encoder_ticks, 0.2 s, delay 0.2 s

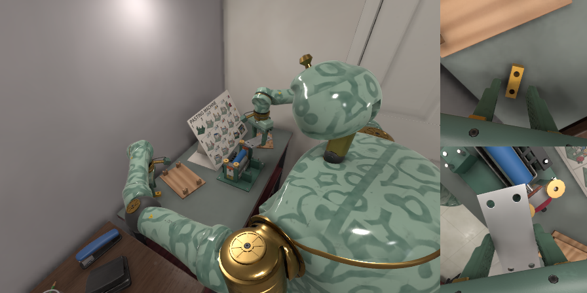R joints 108 54 -96 107 -120 108 -63, 491 -262 949, 0 0 -100, 99 -13 0, 54. L joints 84 21 -69 50 103 -110 -59, 650 226 843, 0 0 -100, -86 51 0, 37. Torso joints 261. Base. Camera 4 371 1514, 62 -50 -61, -65 -76 -3
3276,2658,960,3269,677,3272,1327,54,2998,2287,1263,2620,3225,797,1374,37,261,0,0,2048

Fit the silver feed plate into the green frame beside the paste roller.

3280,2597,962,3337,690,3263,1258,46,2998,2287,1263,2620,3225,798,1374,37,262,0,0,2048
